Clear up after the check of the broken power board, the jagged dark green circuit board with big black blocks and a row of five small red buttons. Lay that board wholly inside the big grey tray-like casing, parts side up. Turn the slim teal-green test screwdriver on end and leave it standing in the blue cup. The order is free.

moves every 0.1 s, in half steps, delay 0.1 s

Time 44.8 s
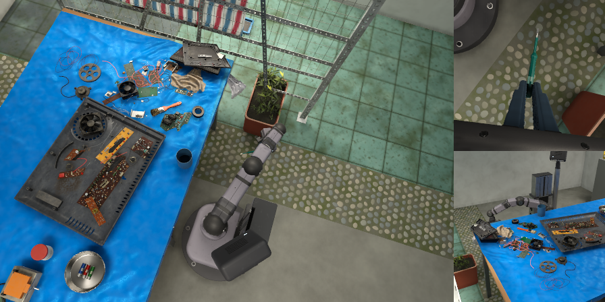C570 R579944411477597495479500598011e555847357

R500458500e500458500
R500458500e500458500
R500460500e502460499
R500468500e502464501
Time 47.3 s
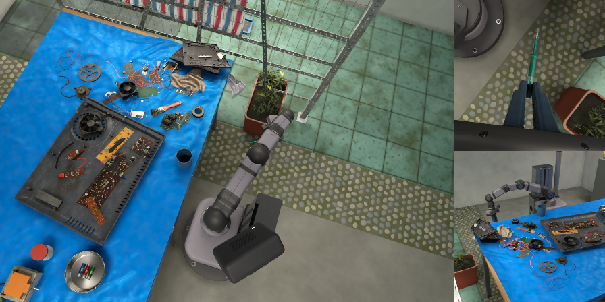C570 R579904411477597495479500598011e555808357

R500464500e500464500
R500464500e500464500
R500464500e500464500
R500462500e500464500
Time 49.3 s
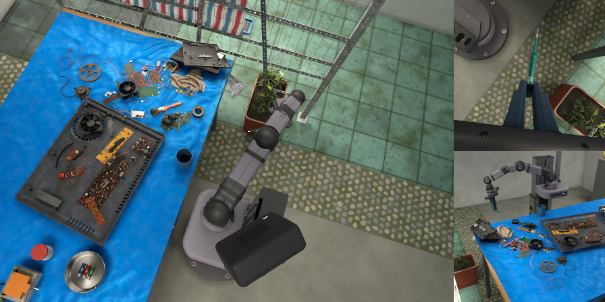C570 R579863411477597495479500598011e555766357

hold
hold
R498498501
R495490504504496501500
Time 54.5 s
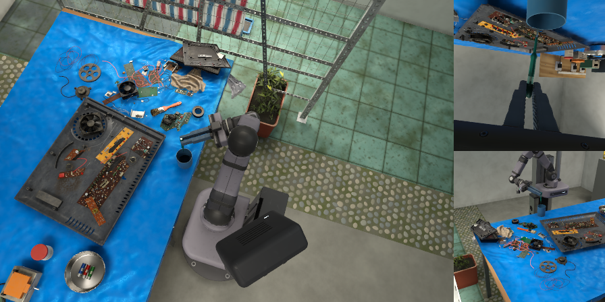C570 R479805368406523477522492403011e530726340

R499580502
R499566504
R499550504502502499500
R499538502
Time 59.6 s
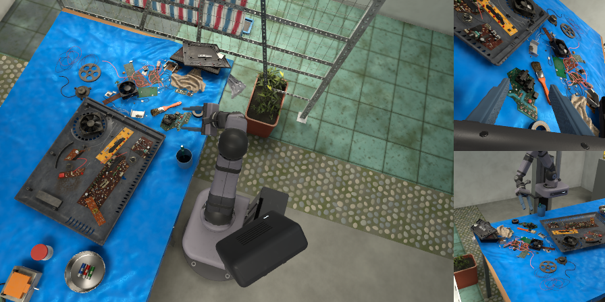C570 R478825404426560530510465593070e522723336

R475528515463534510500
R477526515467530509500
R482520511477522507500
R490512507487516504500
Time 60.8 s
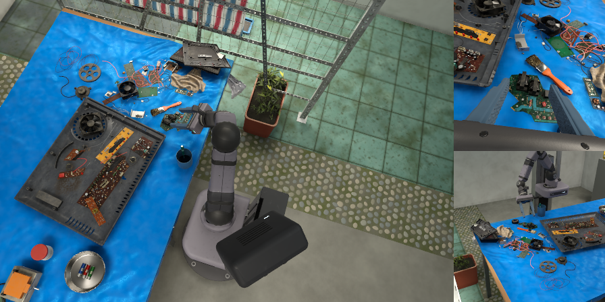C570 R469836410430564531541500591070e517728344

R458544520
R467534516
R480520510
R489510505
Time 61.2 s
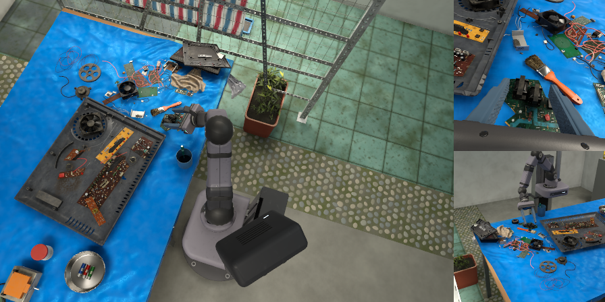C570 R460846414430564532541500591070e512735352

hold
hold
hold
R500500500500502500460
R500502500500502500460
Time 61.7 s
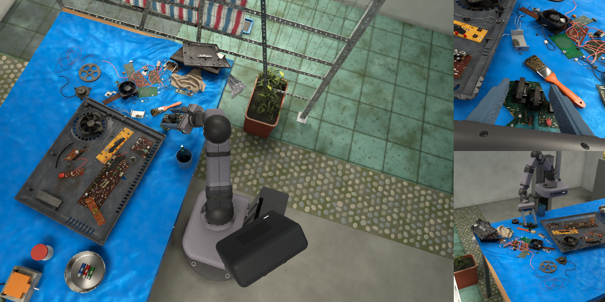C570 R459847415430564532541499591070e511736353

R500500500500500500460
R500500500500500500490
R500496500500500500490
R500488500500500500490
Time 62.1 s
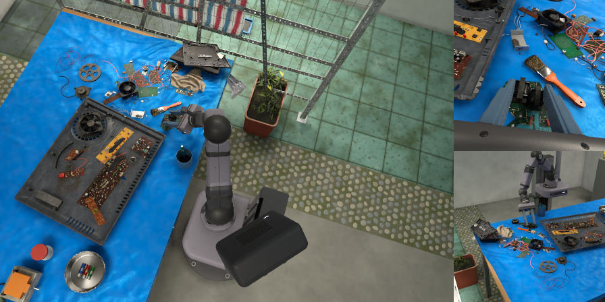C570 R459847415430564533542500591051e511736352

R501472502
R500452500
R500446500
R500454500
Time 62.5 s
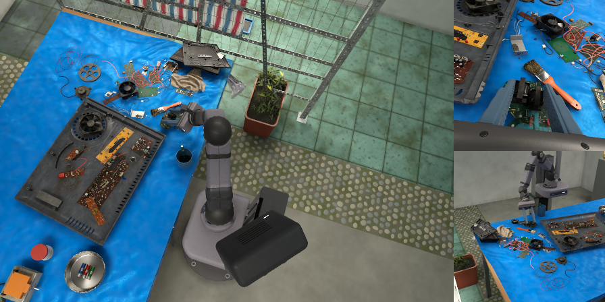C570 R459841415431564533542500591051e511732349

R500472500
R500488500
hold
hold
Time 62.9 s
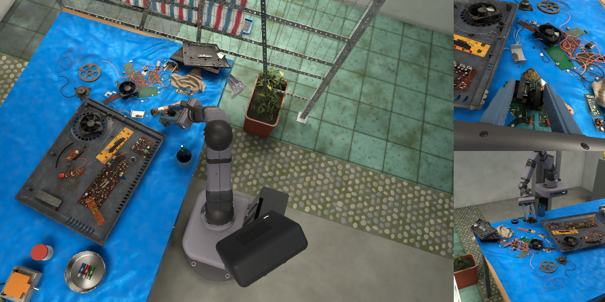C570 R459834415431564532542500591051e512728345

R488494495
R471488487500498500500
R449482475498496499500
R431474463496496499500
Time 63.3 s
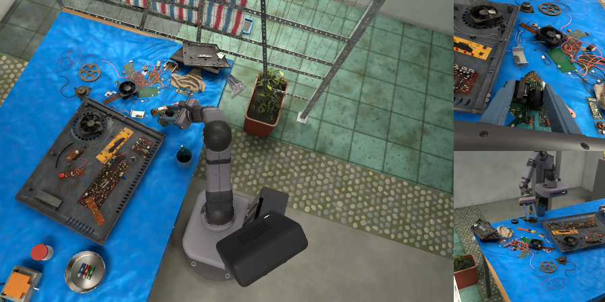C570 R456833413430564532542500591051e510728343

R421472456495496497500
R417472451495494497500
R418476446495494495500
R421478443495496495500
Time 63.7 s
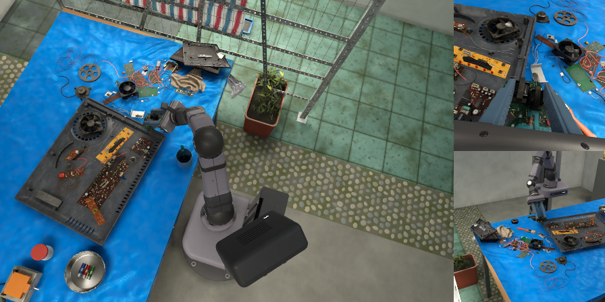C570 R439828404431567527539502592051e504723336

R421478441494498493500
R421480441494498493500
R420480446496500493500
R421482448500500492500
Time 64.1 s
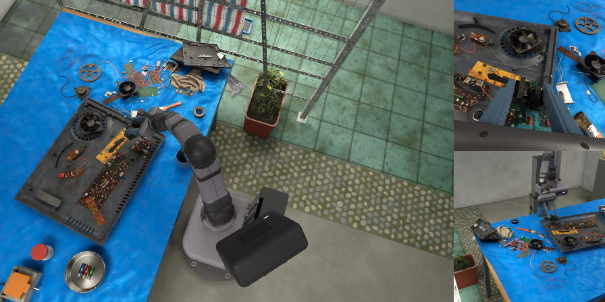C570 R422823391434571523537504593051e498720327

R417480449503502495500
R417480451504504499500
R417480451504504501500
R415482449505502503500
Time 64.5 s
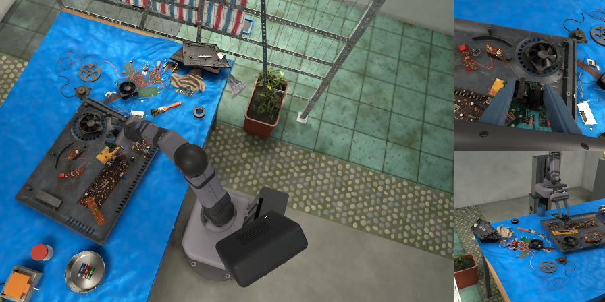C570 R402819379438574525539501592051e490720319

R414486448506502507500
R416488445505502509500
R426492444505500509500
R433496446502498508500
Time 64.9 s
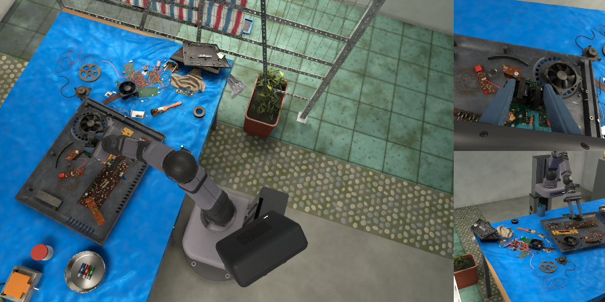C570 R386817368436571529540499592051e484721316

R442500450500498508500
R457504458500498506500
R467506464500498506500
R470506469500498508500
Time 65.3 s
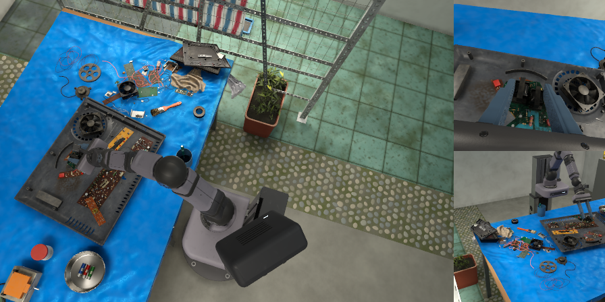C570 R373818357433568529540500592051e478724313

R470508467e481512493
R465520452502496506500
R453540430
R456564425
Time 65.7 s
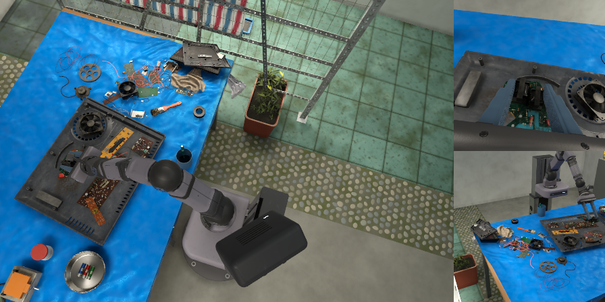C570 R366820350429565529538501592051e474726311

R465566437
R479556454502498501500
R485538469
R493520483
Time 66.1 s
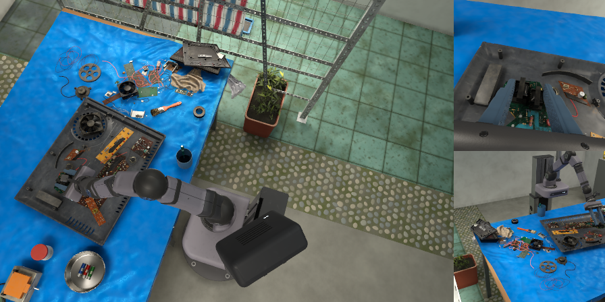C570 R358835335429564529537500593051e462736306

hold
hold
hold
R500500500
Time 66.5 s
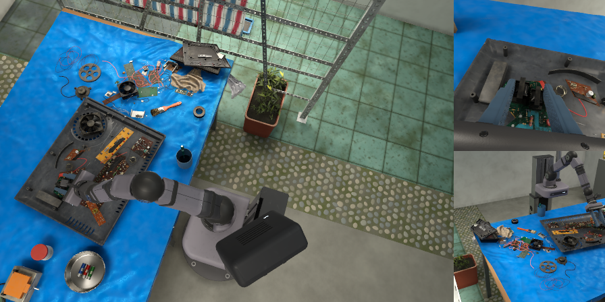C570 R358836334429564529537500593051e461736305

R500502500
R498510501
R498518501
R498528501500502500500
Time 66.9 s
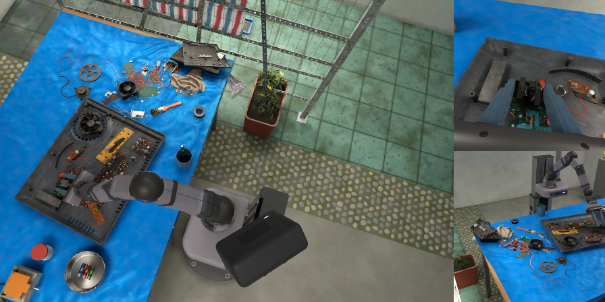C570 R358838334429564529537500593051e461737306

R498532501498502501500
R500530500
R500522500
R500512500
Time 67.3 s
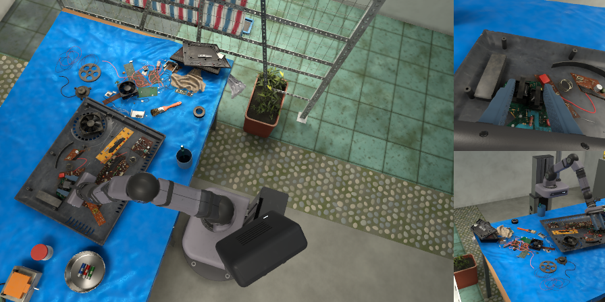C570 R357845334429564529538500593051e458741306

R500506500
hold
R502504499499500498515
hold
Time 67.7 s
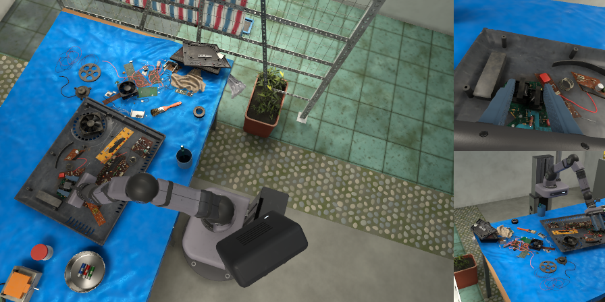C570 R357845334429564529538500593051e457742306

hold
hold
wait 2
R500492500
R500480500
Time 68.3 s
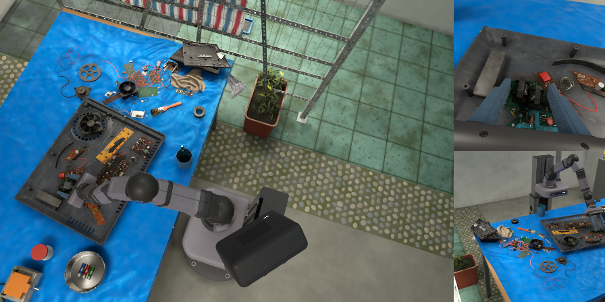C570 R357846334429565529538500593066e457741306

R506456498
R512434497
R519422493
R522426490500500500504
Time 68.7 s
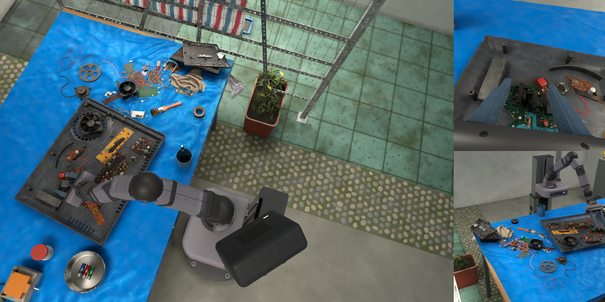C570 R359834333429564529538500593066e464733305

R519444493
R513468496
R506486498
hold
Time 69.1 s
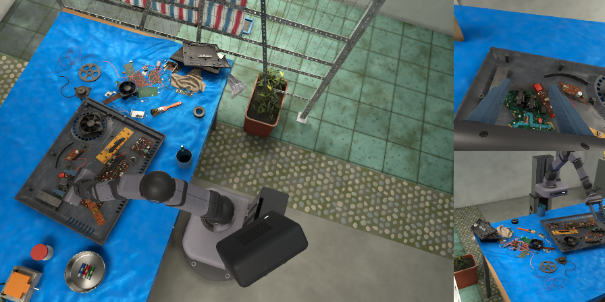C570 R362824332429564529538500593070e470728304

hold
R500500500
hold
hold
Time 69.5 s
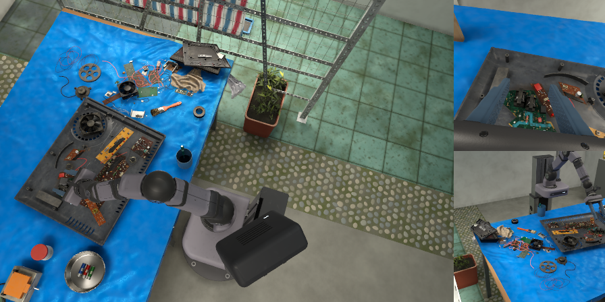C570 R363824332429564529538500593070e470728304

hold
hold
hold
hold
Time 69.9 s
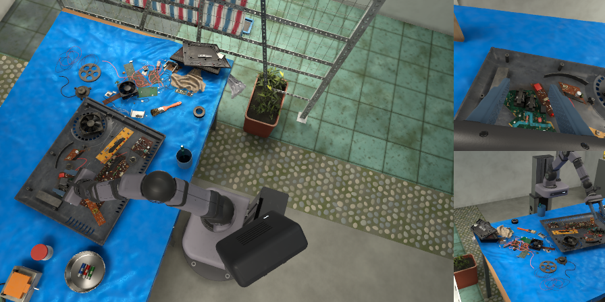C570 R363824332429564529538500593070e470728304

done
